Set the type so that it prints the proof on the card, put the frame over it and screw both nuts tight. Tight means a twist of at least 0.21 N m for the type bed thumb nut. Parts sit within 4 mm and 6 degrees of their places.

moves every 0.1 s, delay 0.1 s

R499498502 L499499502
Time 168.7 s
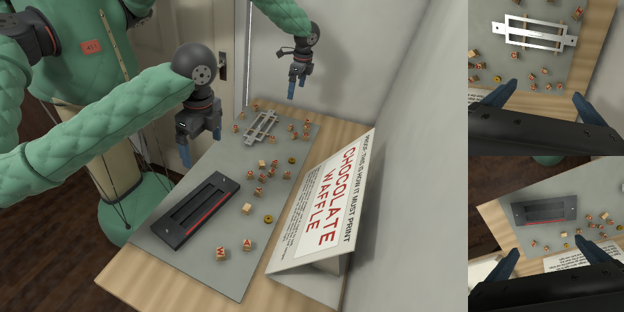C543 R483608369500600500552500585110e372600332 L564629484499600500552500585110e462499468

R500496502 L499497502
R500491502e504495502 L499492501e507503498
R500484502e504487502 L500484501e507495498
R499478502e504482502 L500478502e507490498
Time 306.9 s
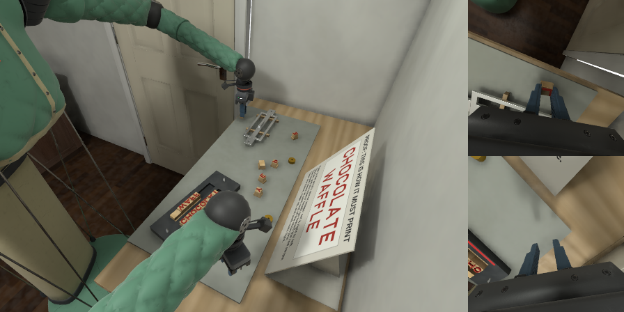C543 R499659321500600500552500414028e415598227 L513668504500600500529500596019e408578567

L494472485500495500500e507494499
L490481469499491499500
L486491454499488499500
L483496443499485499500
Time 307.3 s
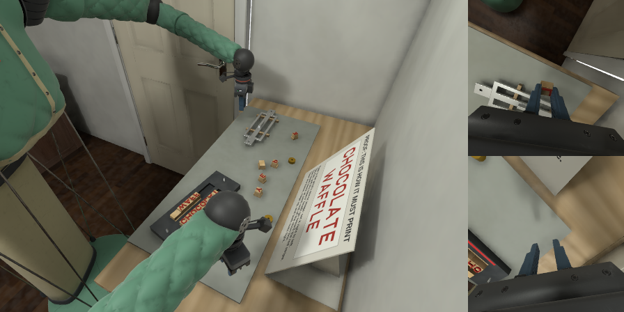C543 R499659321500600500552500414028e414598227 L511658500501600500524500597019e408575568

L481498440498483499500
L480499438498482499500
L480499439498482499500e521522480
L480499439498482499500
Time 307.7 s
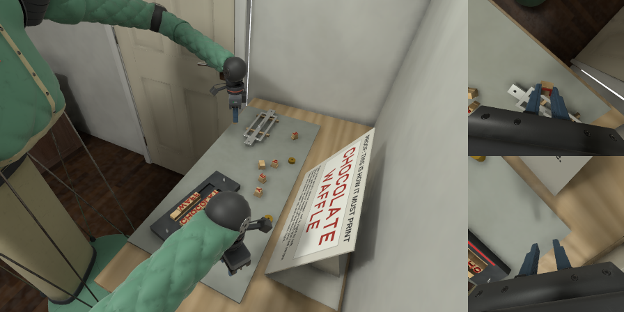C543 R499659321500600500552500414028e415598227 L503657472503600498497502600019e414583563

L480498438497482499500
L480498438497483499500
L481499439498483499500
L481499438497482499500e524530465
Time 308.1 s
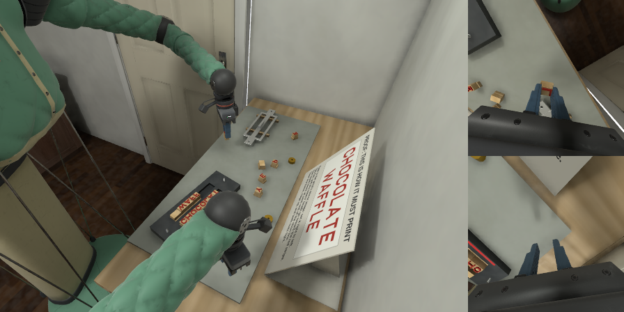C543 R499659321500600500552500414028e415598227 L495657446505600496471506596019e421593553

L480499438497482499500
L479498438497482499500
L479499438497482499500
L481498440497483499500e519532453
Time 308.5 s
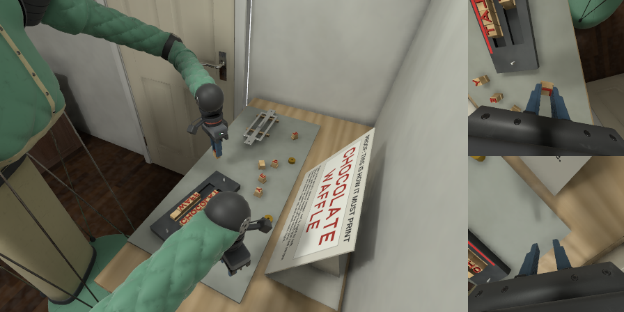C543 R499659320500600500552500414028e415598227 L486657419508599494447510584019e430607538

L481499441497483499500e518531451
L483500446497485499500e514529453
L485503455497488500500e509525459
L490504472498492500500
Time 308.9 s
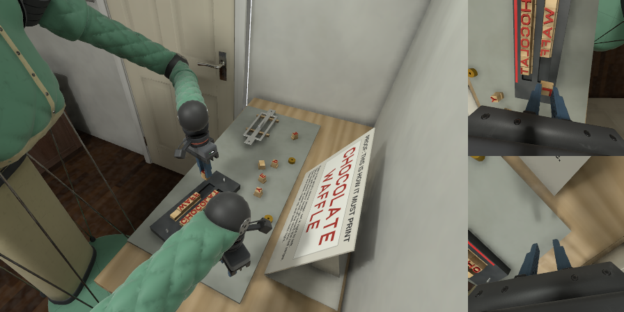C543 R499660320500600500552500414028e415598227 L479658394511599492428513568019e437620518

L494505487499496500500
L497503497
L499500502
hold
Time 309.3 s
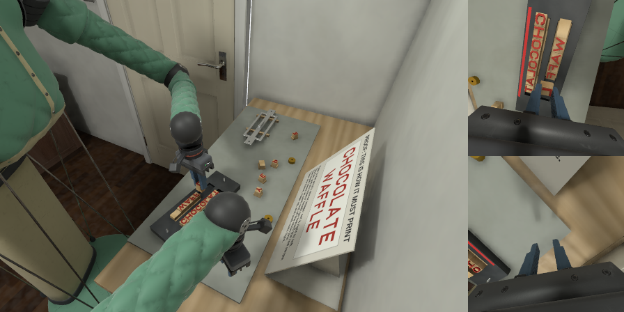C543 R499659320500600500552500414028e415598227 L476660386511599491423514562019e437625511

hold
hold
L499499501500499500500
L499500501
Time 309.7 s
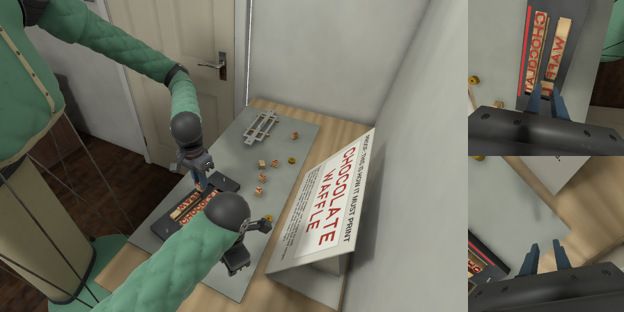C543 R499659320500600500552500414028e415598227 L476660386511599491423514562019e437625511

L499502501
L499506501
L499510501
L499512501
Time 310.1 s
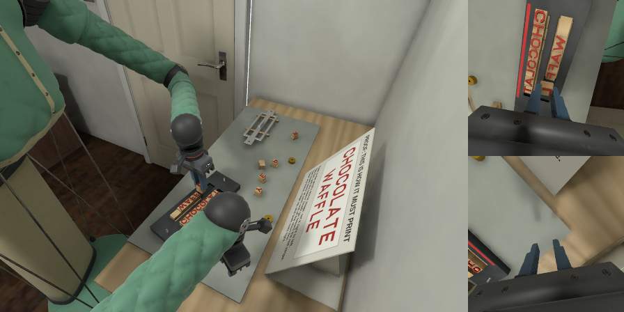C543 R499659320500600500552500414028e415598227 L476662386511599491422514561019e437626511

L499510501
L498508501
L497504502
L496501503
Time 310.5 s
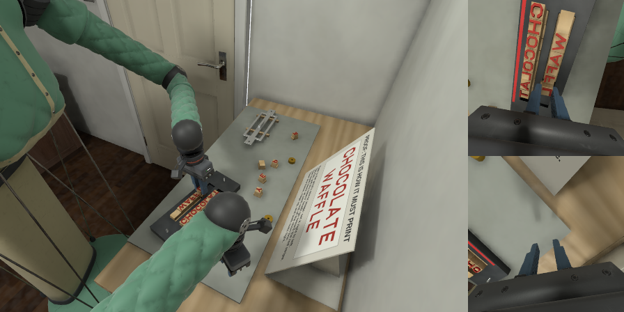C543 R499659320500600500552500414028e415598227 L476667386511599491422514561019e435627511

L497500501503500504500
L499501499506500508500
L499504498507500509500
L500505499505500506500e511498487
